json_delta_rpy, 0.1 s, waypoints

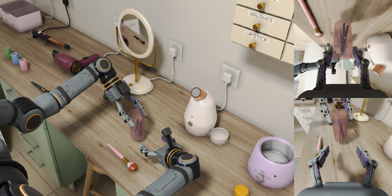R 615 23 71, 24 89 -38, 97 -26 0, 82. L 630 124 119, 9 -72 -69, 99 12 0, 58. Camera 40 -538 902, 55 57 -61, 71 -70 -1

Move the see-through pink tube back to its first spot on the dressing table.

{"right": {"position": {"x": -9.1, "y": -32.5, "z": 28.3}, "rotation": {"roll": -0.2, "pitch": 0.0, "yaw": 0.5}}, "left": {"position": {"x": 5.0, "y": 89.0, "z": 3.0}, "rotation": {"roll": 0.1, "pitch": 0.1, "yaw": 8.5}, "grip": 0.47}}
